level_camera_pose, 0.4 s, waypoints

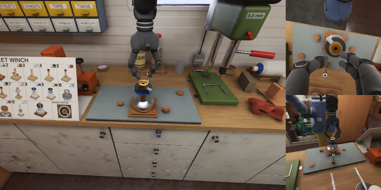R 7 288 510, 0 100 0, -100 0 -6, 31, tips 0 -26 177, 15 28 178, -15 28 178. Camera 499, 0 63 77, 100 0 0
R502572377500600500400500494031t500500500i500500500m500500500

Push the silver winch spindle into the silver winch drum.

R505574395499600500415499447024t500502500i500495500m500495500
